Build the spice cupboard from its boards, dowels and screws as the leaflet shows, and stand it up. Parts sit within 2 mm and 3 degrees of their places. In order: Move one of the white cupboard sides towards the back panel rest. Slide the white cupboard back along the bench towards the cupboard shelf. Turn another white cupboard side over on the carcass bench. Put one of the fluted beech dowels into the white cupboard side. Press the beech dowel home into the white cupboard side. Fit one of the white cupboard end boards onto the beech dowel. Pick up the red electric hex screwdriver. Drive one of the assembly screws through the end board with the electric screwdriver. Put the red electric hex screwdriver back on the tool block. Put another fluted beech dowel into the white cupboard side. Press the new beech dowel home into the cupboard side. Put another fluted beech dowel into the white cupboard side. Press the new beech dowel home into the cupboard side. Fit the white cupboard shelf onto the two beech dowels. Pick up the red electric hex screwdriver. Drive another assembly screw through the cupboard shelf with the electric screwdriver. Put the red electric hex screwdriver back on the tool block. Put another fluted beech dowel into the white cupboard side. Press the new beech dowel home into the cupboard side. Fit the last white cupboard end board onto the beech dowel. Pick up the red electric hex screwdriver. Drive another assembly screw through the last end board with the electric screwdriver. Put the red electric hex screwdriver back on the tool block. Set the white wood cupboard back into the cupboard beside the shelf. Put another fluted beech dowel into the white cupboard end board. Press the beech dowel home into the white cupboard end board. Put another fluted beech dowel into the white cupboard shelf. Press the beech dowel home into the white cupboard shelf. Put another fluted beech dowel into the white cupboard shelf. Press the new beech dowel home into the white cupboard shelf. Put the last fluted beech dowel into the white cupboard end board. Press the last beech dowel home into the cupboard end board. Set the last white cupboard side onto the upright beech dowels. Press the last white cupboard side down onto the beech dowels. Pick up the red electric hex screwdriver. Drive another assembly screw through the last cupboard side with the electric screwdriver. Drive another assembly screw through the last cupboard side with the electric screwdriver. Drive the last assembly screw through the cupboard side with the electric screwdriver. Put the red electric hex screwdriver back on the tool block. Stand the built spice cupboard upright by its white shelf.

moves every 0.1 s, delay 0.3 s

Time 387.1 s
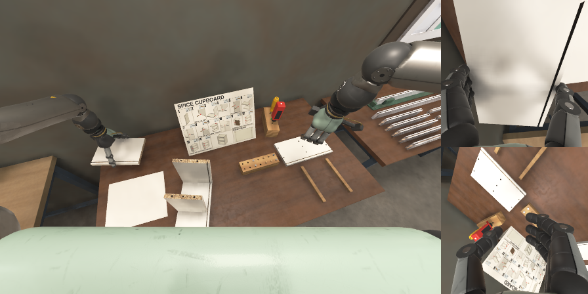C558 R588622348508597524458525413040t500470645i523528647m500528647r477527647e633529283 L373673361501600503502503400126t500582641i523420643m500420643r477420643e375562294 E500557

R501493498 Le505491506
hold
hold
hold
R501498499
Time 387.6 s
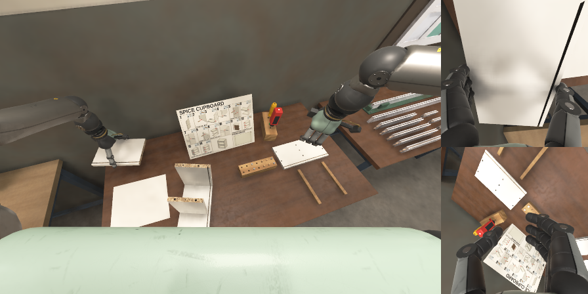C557 R588624348508597524458525413040t500470645i523528647m500528647r477527647e633528284 L373675361501600503502503400126t500582641i523420643m500420643r477420643e376562295 E500557

hold
L501497498 B494502500
B483505500
B470509500
B459513500
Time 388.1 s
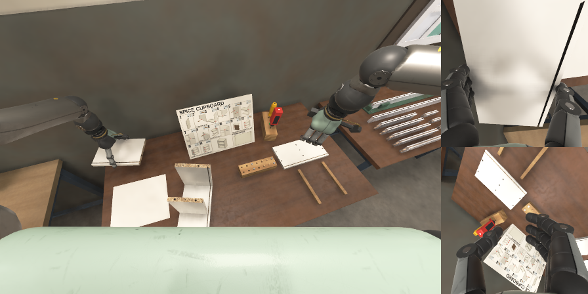C558 R588623348508597524458525413040t500470645i523528647m500528647r477527647e633528284 L373675361501600503502503400126t500582641i523420643m500420643r477420643e376561295 E500557

B450516501
B443518501
B442518501
B442518501
B444517501
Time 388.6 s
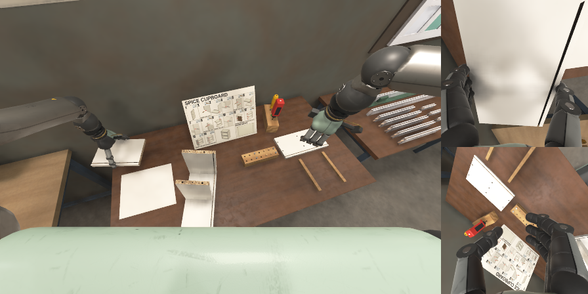C558 R588623347508597524458525413040t500470645i523528647m500528647r477527647e634528285 L373675359501600503503503400126t500582641i523420643m500420643r477420643e376561296 E500557

B450516500
B459513500
B469510501
Lt500450510i500531509r500531509 B481506501
hold
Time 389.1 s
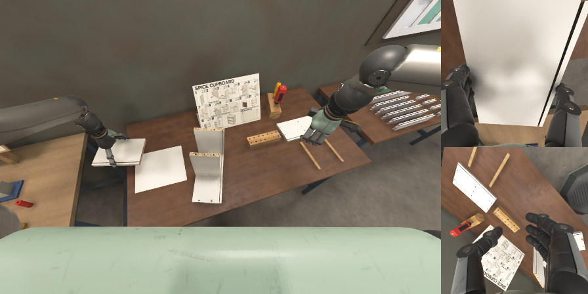C557 R588623349508597524458525413040t500470645i523528647m500528647r477527647e634528287 L373675361501600503502503400126t500582641i523420643m500420643r477420643e377562298 E500557

hold
hold
hold
hold
hold
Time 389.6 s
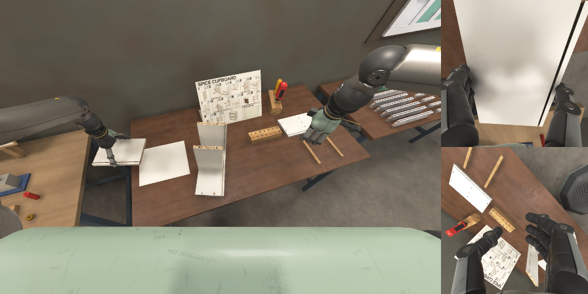C558 R588624349508597524458525413040t500470645i523528647m500528647r477527647e633528284 L374675361501600503502503400126t500582641i523420643m500420643r477420643e377562296 E500557

hold
hold
hold
hold
R492495497500495499500 L501487499
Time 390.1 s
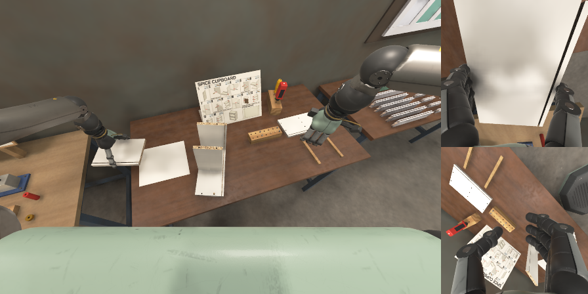C557 R588623348508597524458525413040t500470645i523528647m500528647r477527647e633528284 L373675361501600504503504400126t500583641i523420643m500420643r477420643e376561295 E500557

R481488495500488498500 L501473497
R469481494501481496500 L502458497500502499500
R460477493501476494500 L506450497500505498500
R453475493500472493500e473474522 L515449498501513494500
R450473494500470493500e468471522 L525453497502522491500
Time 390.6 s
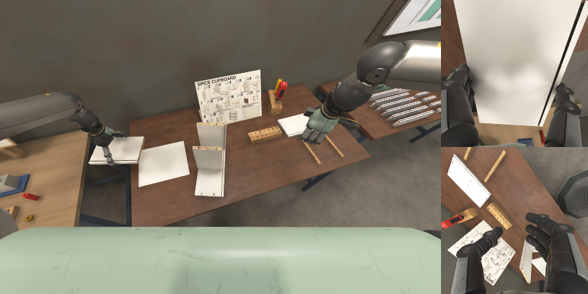C558 R582620347507597525469526408040t500470645i523528647m500528647r477527647e631526285 L373668360501600503502503400126t500583641i523420643m500420643r477420643e374559293 E500557

R449472494500469492500e466472521 L532464496503528489500
R450473493500469492500e464473519 L535476495503530488500
R450472492501469492500 L536484495505530487500
R450472492501469492500 L536487495507529487500
R450472492501469491500 L536487494508529487500e499496499
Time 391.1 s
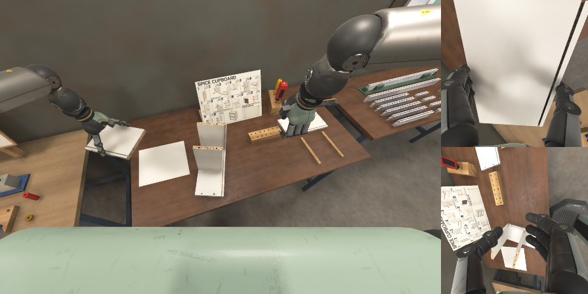C558 R556606345506595529526527407040t500470645i523528647m500528647r477527647e617513296 L385645359516599504467510406126t500583641i523420643m500420643r477421643e369548286 E500557

R450472493501469491500 L536487495510529487500e499495500
R450472493502469491500 L536487496512528487500
R450472493502470491500e458479500 L536488495513527487500
R450472492502470491500e457480496 L535488494514527488500
R451472492502470491500e458481494 L535487495516526488500
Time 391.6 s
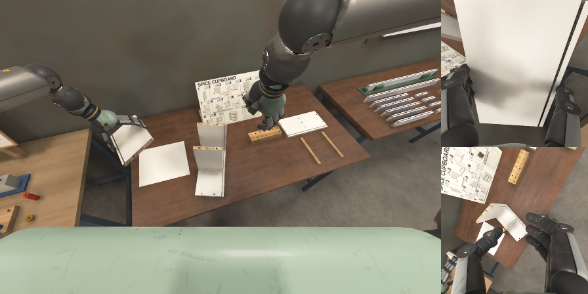C558 R528592342503594534577519439040t500470645i523528647m500528647r477527647e596499302 L405639357541591503428534440126t500583641i523421644m500421643r477421643e368547283 E500557

R456475493502473491500 L536487495517525487500
R463479494502477492500 L536488494518524487500
R474485496501484495500 L536488495520523487500
R485490497501490497500 L536488496521522487500
R494494498501494499500 L536488496521521487500e501503502
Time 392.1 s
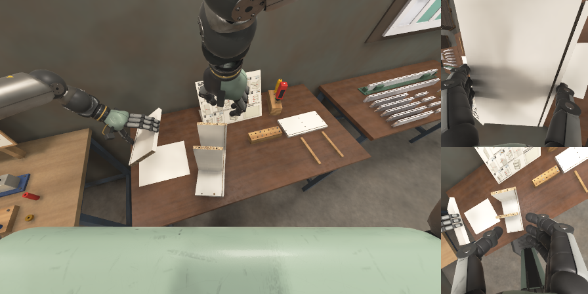C558 R502577339501593538599504488040t500470645i523528647m500528647r477527647e573487300 L425633355562578503422562494126t500583641i523421644m500421643r477421644e366548281 E500557

R500498498500498500500 L536488495522520487500e502503502
L536488495524518487500
L536488494525517487500
L535488494526516487500
L535489495526515487500
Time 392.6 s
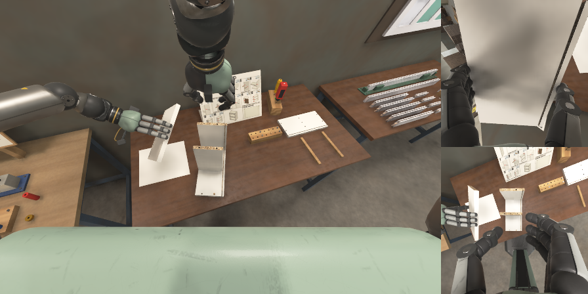C558 R495574338500592539600500502040t500470645i523528647m500528647r477527647e566484298 L444627353580560502447569550126t500583641i523421644m500421643r477421644e366550280 E500557

L535489495526513488500
L536489495527512488500
L536489495528511487500
L536489495529509486500e509511513
L536489495529507487500e510513513
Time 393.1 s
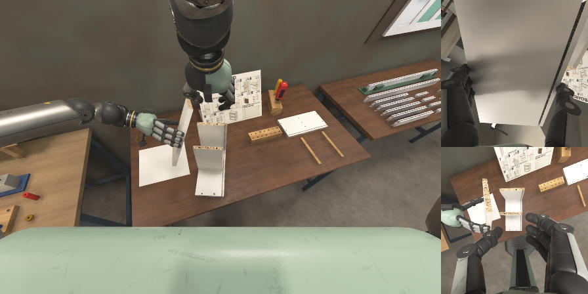C558 R495574338500592539600500502040t500470645i523528647m500528647r477527647e566484298 L463621351592539501481541589126t500583641i523421644m500421643r477421644e367555282 E500557

L536489494529506487500e511516513
L535489494529505487500
L533489496527503488500
L527492496521502491500
L518494496514501494500
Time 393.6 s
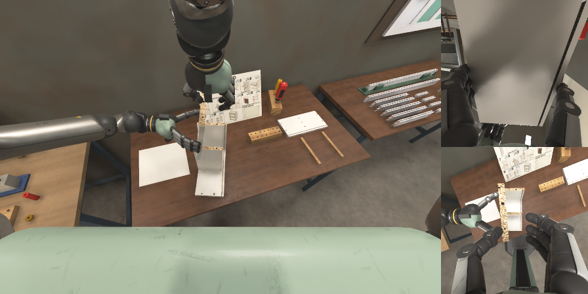C558 R495574338500592539600500502040t500470645i523528647m500528647r477527647e566484298 L483615348599514501501489599126t500583641i523421644m500421643r477421644e371562288 E500557

L509496498507500496500
hold
hold
hold
hold
